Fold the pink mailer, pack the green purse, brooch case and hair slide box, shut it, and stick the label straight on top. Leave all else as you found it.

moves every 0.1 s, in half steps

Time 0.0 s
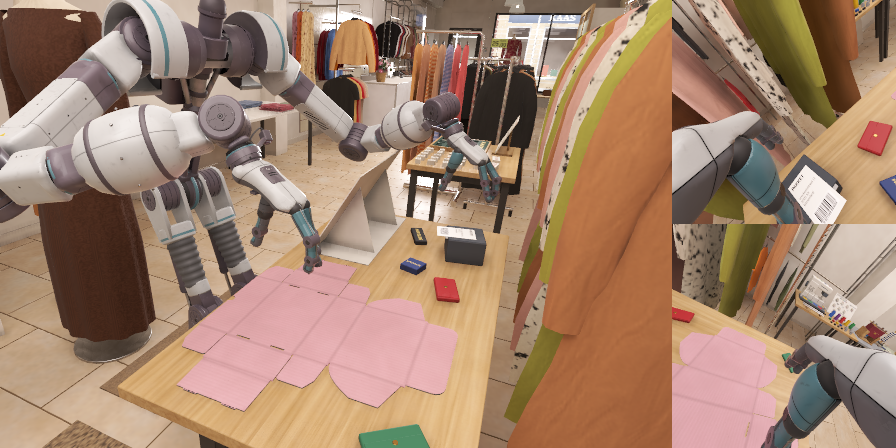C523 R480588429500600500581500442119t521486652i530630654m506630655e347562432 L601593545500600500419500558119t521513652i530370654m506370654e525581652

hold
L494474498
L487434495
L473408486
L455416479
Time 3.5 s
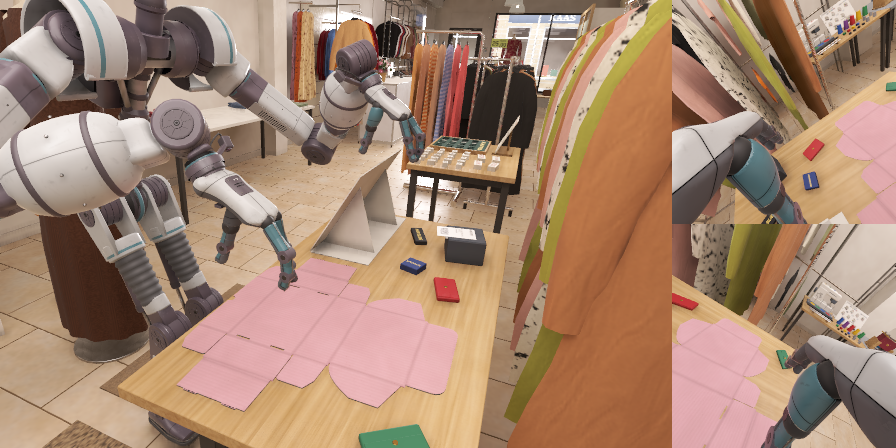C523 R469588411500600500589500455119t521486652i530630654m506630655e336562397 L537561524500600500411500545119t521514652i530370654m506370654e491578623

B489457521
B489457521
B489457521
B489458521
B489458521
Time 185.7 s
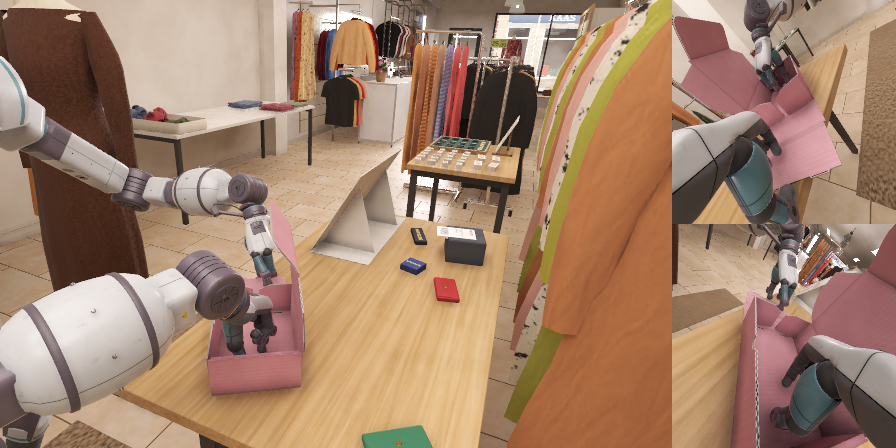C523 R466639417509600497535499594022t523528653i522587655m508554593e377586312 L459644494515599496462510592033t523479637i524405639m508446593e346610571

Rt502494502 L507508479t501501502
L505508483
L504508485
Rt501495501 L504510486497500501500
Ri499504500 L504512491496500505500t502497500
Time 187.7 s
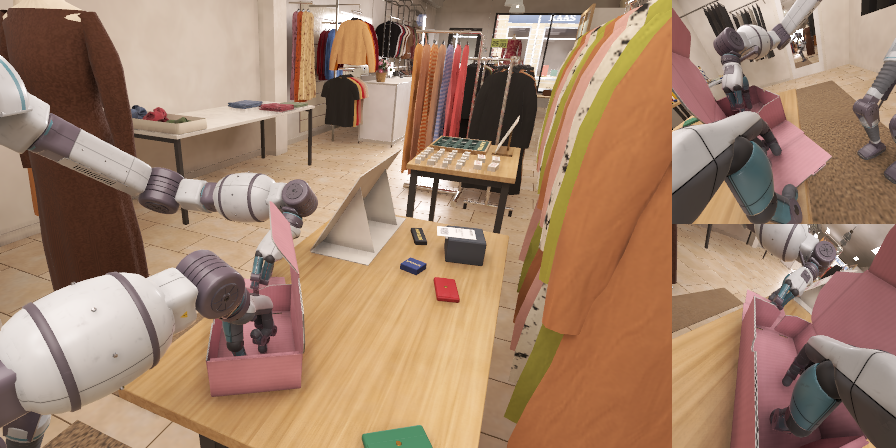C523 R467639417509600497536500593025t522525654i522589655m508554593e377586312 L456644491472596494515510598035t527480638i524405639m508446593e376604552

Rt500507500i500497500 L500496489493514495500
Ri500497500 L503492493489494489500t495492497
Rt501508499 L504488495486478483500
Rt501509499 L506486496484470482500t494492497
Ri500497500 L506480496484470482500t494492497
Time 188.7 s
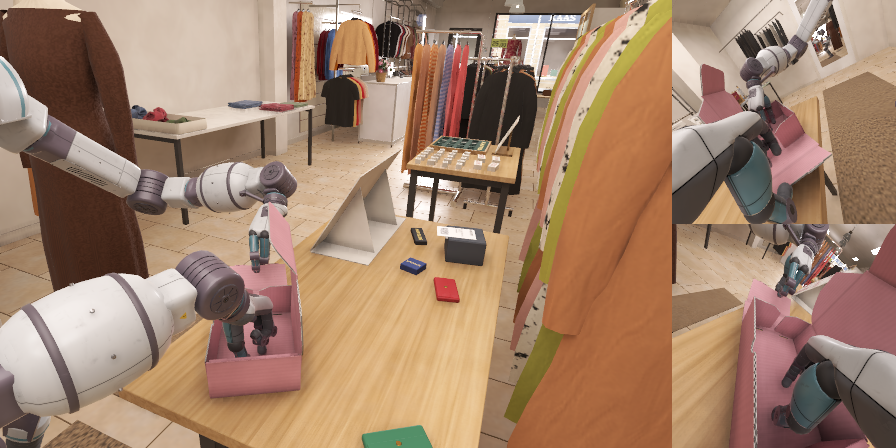C523 R467639416509600497536499593019t521531653i522586655m508554593e377586312 L457630488495596474499526597030t521476636i524405639m508446593e362608561

Ri500499500 L503434462488500502500t500497500e518492494
L503432451489498500500t502498501
Rt502504499 L503436442489498500500
Ri500500499 L504444434492496499500t503499501
L506452429496494498500t502499501
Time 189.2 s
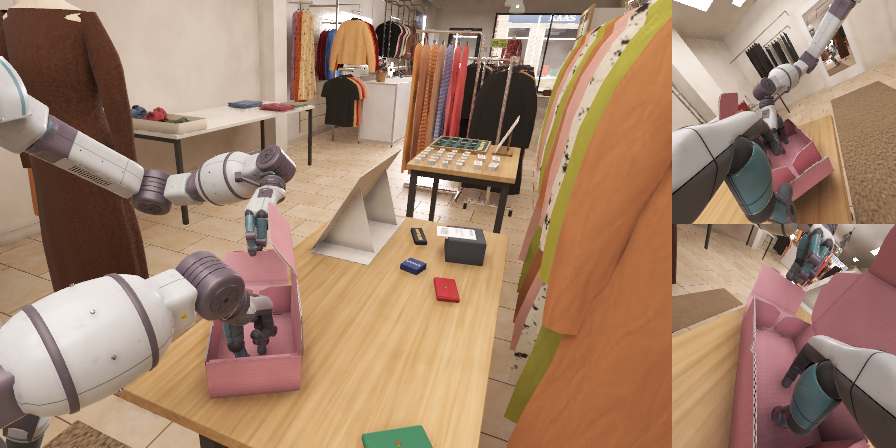C523 R467639416509600498535499594019t521530653i522586655m508554593e377586312 L458614476497594466498534594030t521476637i524405639m508446593e366607558

Ri500501500 L508460421503492499500t502500501
L510468415507490499500t502500501
Rt503503500 L514478412508484497500t502501501
L515486424508482497500t502501500
Rt503502500 L509494454503488497500
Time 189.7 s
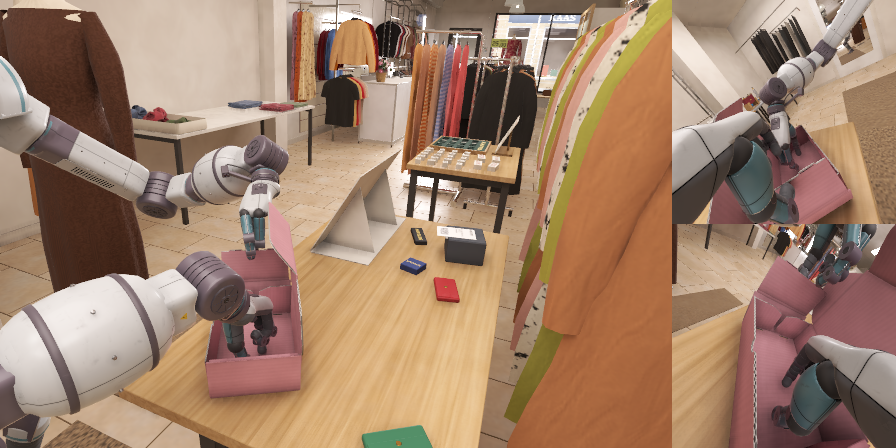C523 R467639416509600497535499594019t521531653i522586654m508554593e377586312 L460606456501596472488528595032t523478638i524405639m508446593e374607551

hold
Ri500501501 Lt501500500
Rt503501501
L504504500500500500500
hold
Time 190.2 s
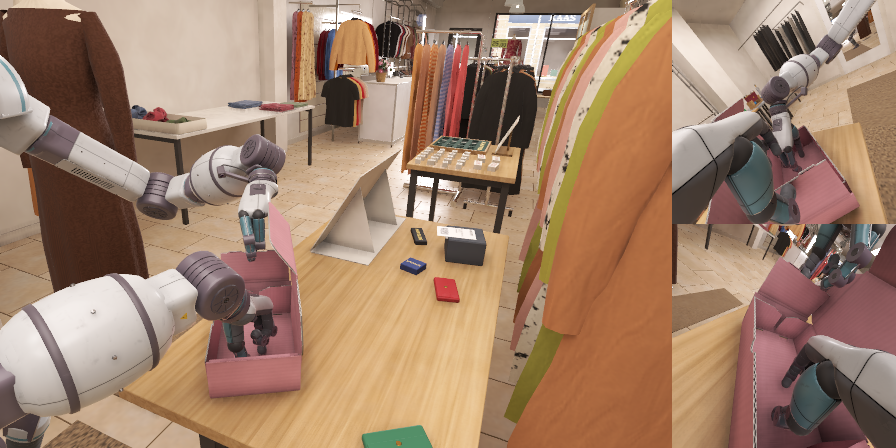C523 R467639416509600497535499594019t521530653i522586655m508554593e377586312 L460606454503596472486528595033t524478638i524405639m508446593e374607550

L502506501t500500499i501503496
Ri499502500 L500510504502498501500t499500499i501505496
Rt503500500 L501516507503498499500i501505497
Ri499503500 L501518507503496499500t499500500i500504499
L500518504i501505500
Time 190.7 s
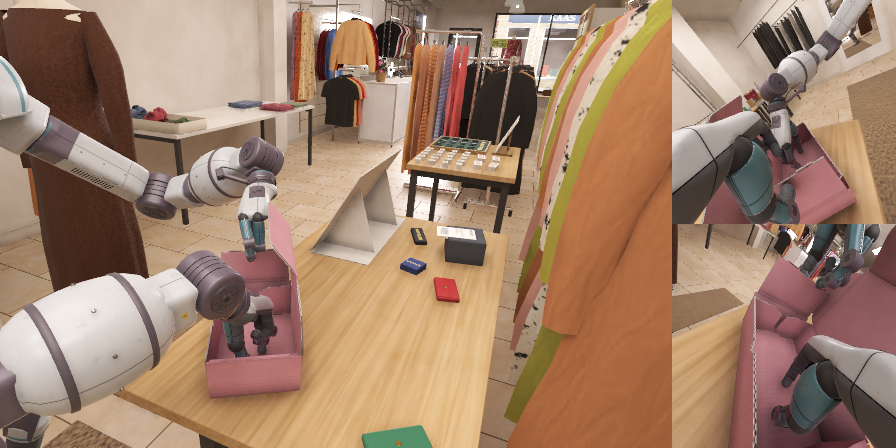C523 R467639416509600497535500594019t521530653i522586654m508554593e377586312 L460608455504596474485527595030t523479637i525410635m508446593e373607551

Rt503499500 L502512494i501505500
Ri499503501 L504506485i500505500
Rt504499501 L506504476i500505500
L506504476502500501500i500505500
Ri499504501 L506506481i501505500
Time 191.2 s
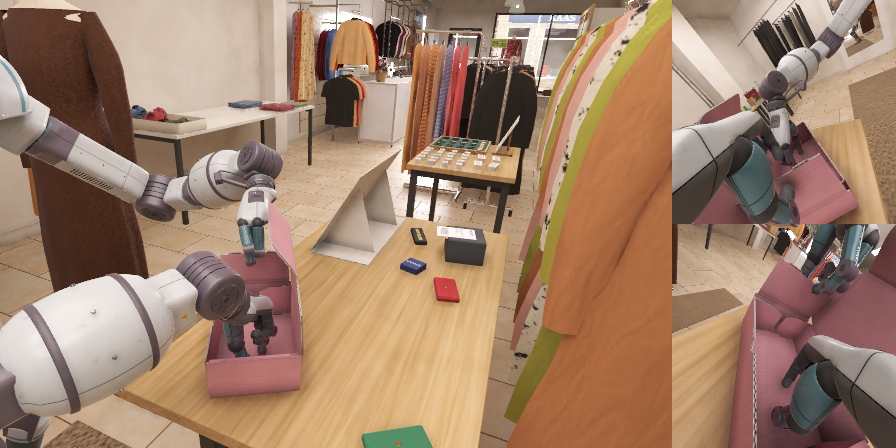C523 R467639416509600497535499594019t521530653i522586655m508554593e377586312 L460609452504597474484526595027t523479637i526418635m508446593e374608549

L507506483502500501500i501505500
Rt504498501i499505501 L507506483i500505500
L505506483503500499500i500505500
L505506489i500505500
L504506495502500501500i500505500
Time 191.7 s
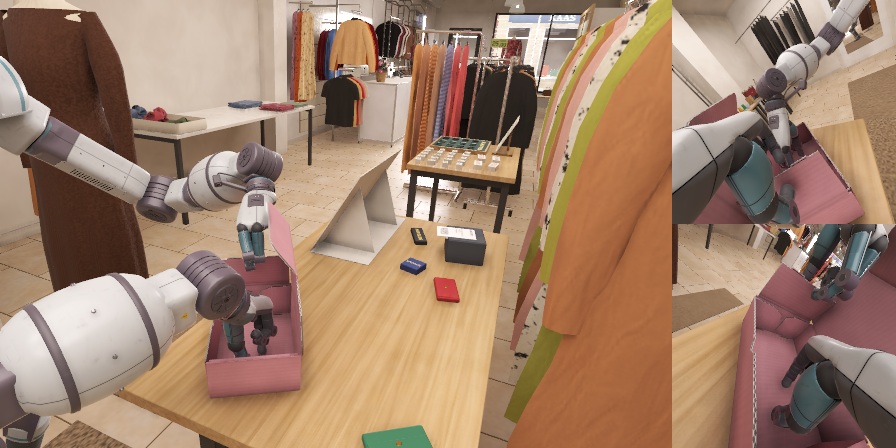C523 R467639416509600497535499594019t521531653i522586655m508554593e377586312 L461610448504597476484524596023t523479637i526425635m508446593e376608546

Rt504497500 L504506500504500502500i500505500
L504506502i501505500
Rt504496500i499506500 L501504507504500502500i501505500
L501504513504500502500i501505500
Ri499507501 L500504515504500502500t501496498i500501499
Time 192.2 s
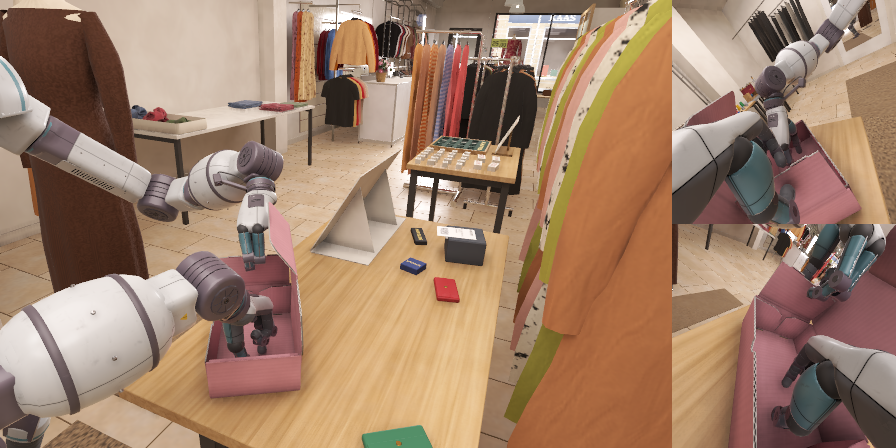C523 R467639416509600498535499594019t521530653i522586655m508554593e377586312 L461610449503598479484522596020t523479637i528432636m508446593e376607547

L500504515504500502500t501495498i500501498m500500497
Lt500495497i500502498m500500496
Rt504496501 Lt500496496
Rt504496502i499508501 Lt500494496i500504499m500500496
Li501504500m500500496
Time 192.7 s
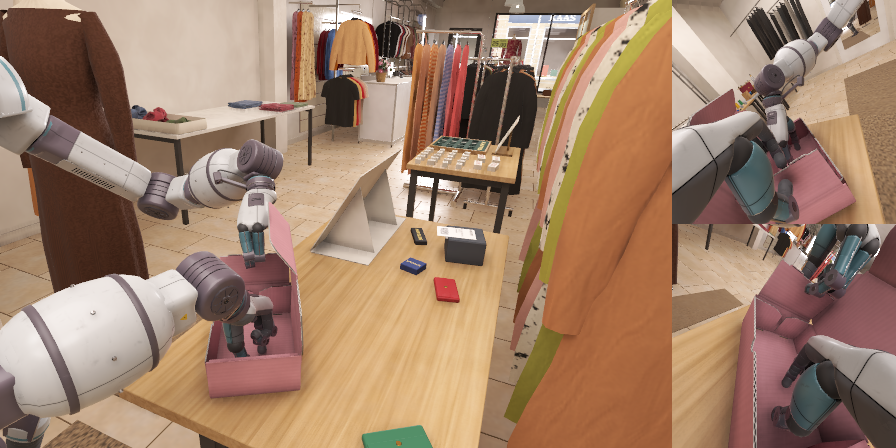C523 R467639416509600498535499594020t521530653i522586655m508554593e377586312 L461611452503598481484520597013t524473634i528435634m508446589e376606548

Lt501495499i501504499
Lt501496500i501504499m500500497
Lt500495500i500504499
Lt500495500i500504499
Ri499505501 Lt500495499
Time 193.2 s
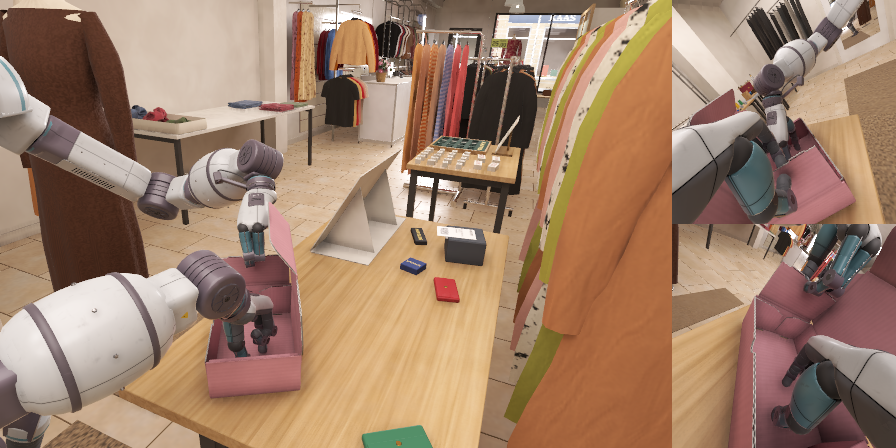C523 R467639417509600497535500594020t521530653i522588655m508554593e377586312 L461611452503598481484520597002t525465632i529441633m508446584e376606548

Rt504495501 Lt500495499i501504498m500500499
Lt500495498
Rt505495501 Lt500495498i501505497
L503504499500500500500t500495498i501506496m500499499
Rt505494501 Lt500495497i501507495m500499498
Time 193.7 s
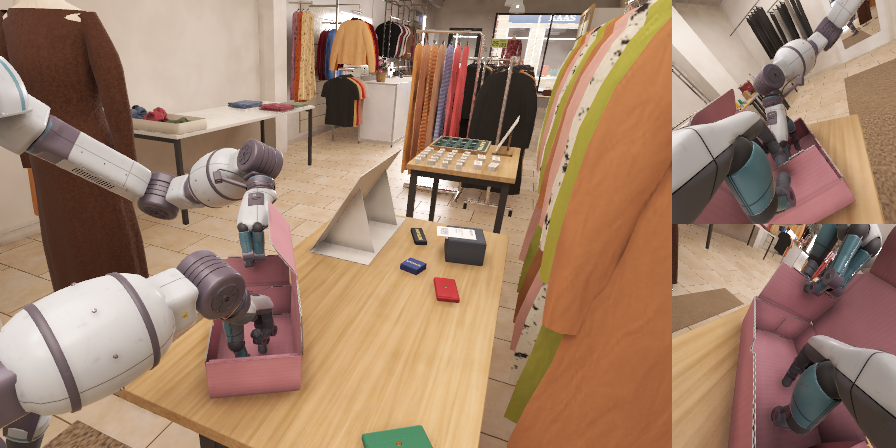C523 R467639417509600497535500594021t521530653i522587655m508554593e377586312 L460610452503598481484519597000t525462633i529440634m509445583e376606548

L503504497500500500500i502508495
Ri500505500 L506506485506500501500t501494497m500500498
L510510467514500502500
Rt505494500 L510510465514500502500
Ri499503501 Lt500493496i502509493m500500498
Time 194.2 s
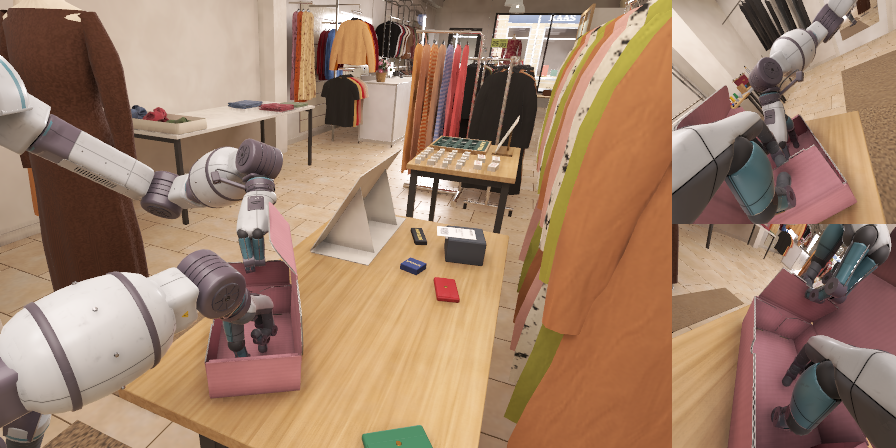C523 R467639417509600497535500594022t521529653i522589655m508554593e377586312 L461612448502599489483511598001t525463634i528439635m509445580e380604545

L503518512502502501500
L496538544
Rt504497501i500502501 L493552567
Ri500501500 L492554575t500497500
Rt503498501 L493528577
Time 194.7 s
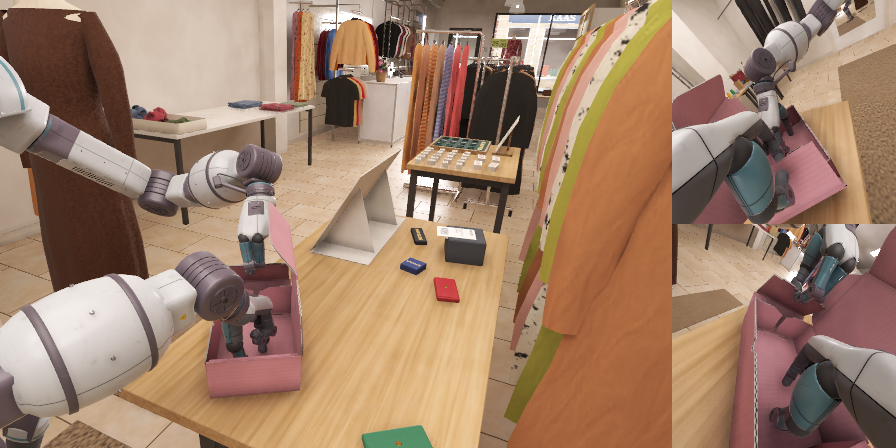C523 R467639417509600498535499594024t523527653i522589655m508554593e377586312 L460618459502600491484510598000t524460630i528436636m509445579e374605552

Rt502499501 L490494579497500501500
Ri500501500 L494482560t500497500i502514490m500499500
Rt501500501i500500501 L498490530i502510492
Rt501500501i500499500 Lt500494498i501508494
Rt501501501
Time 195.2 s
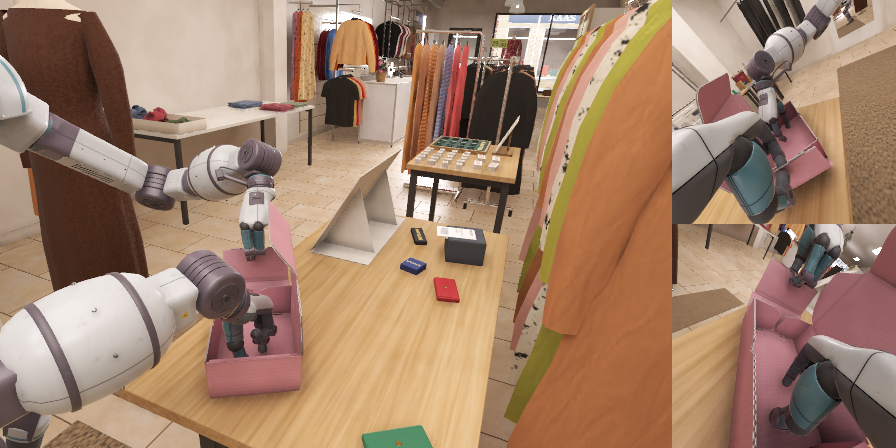C523 R467639417509600497535500594024t523527654i522589655m508554593e377586312 L458616470502599489483511598000t525461632i529442633m509444579e369604560

hold
Rt500501500i500498500
hold
Ri500497500 Lt500494500i501507496
Rt499502500 Lt501501508i498497508m500501501
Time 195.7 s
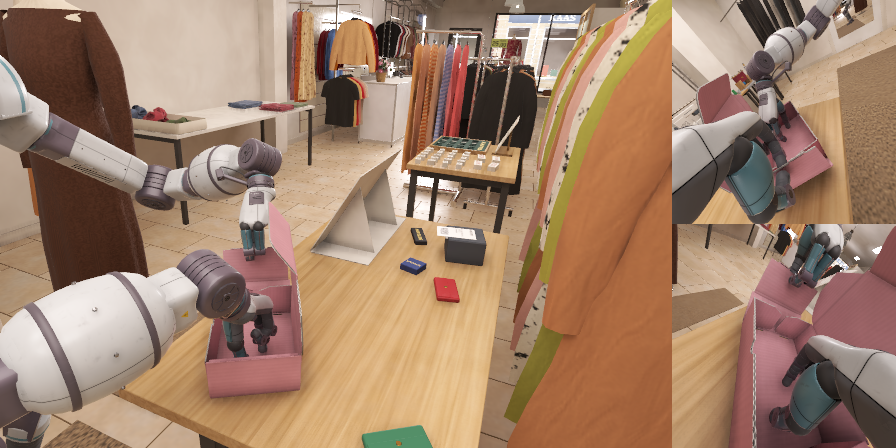C523 R467639417509600497535500594024t523527654i522589655m508554593e377586312 L458616470502599489484511598000t525461632i530442633m509444579e369604560

Rt499503500 Lt499517518i494468522m500502505
Ri501496499 Lt491540520i492446522m500504507
Lt496545513i494443512m500501511
Rt499504499 Lt499535502i498459498m500500509
Rt499504499 Lt503517498i501479496m500498507
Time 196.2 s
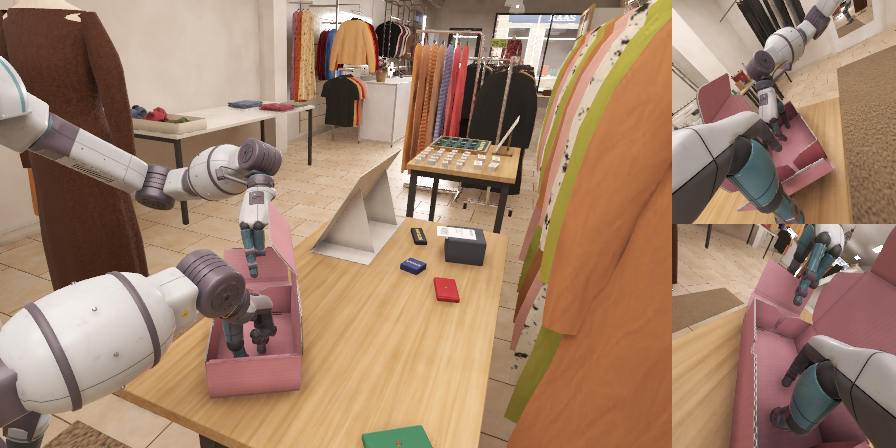C523 R466639417508600496536500593022t522527654i522587655m508554593e377586312 L458616470502599489484511598065t519502654i521385657m509447588e369603560

Lt501508498
Rt499505499 Li500494498
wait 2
Rt498506499
Ri500497500
Rt498506500
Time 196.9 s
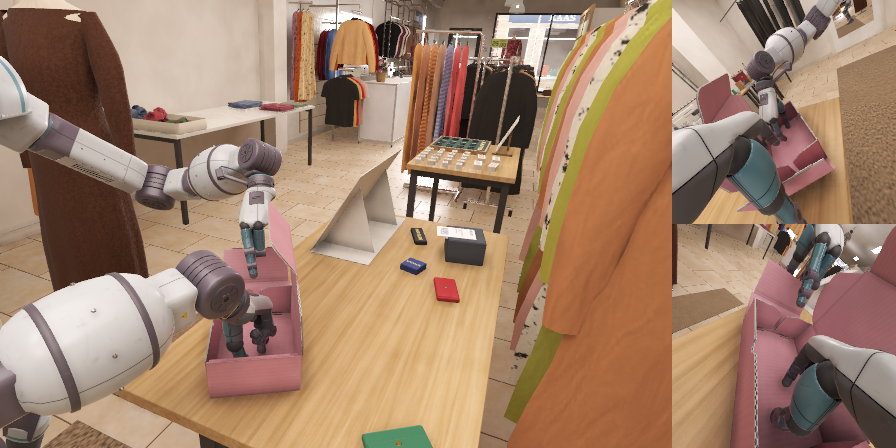C523 R466639417509600497535500593023t522527653i522587654m508554593e377586312 L458616470502599489484511598085t521514652i521371653m509445593e369603560

Rt498507500
hold
Rt500504500
hold
Rt501501500
Rt502501500i500498501
Rt502500500
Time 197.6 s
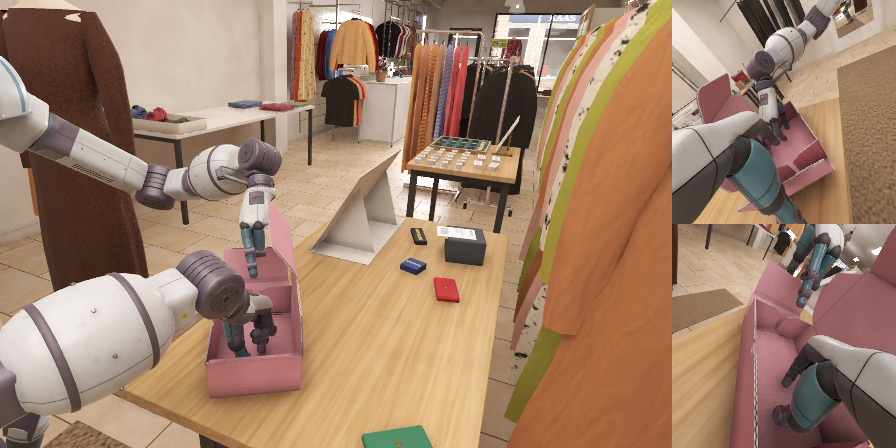C523 R466639417509600497535499594018t520532653i522586655m508554593e377586312 L458616470502599489484511598085t521514652i521371653m509445593e369603560

Rt502500500
Rt503500500i499500500
Rt503499500i500501500
hold
Ri500501500
Rt504498501
Ri500502500
hold
Rt504497501i499502500
hold
Rt504496501
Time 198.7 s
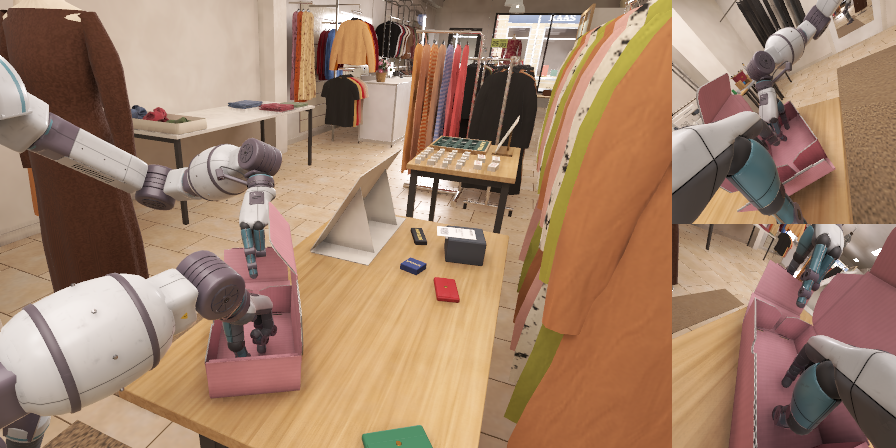C523 R467639417509600497535499594018t520531653i522586654m508554593e377586312 L458616470502599489484511598085t521514652i521371653m509445593e369603560

Rt505495501i499502500
hold
Rt505495501
Rt505494501i499503501
Rt506494501
hold
Rt506494501i499504501
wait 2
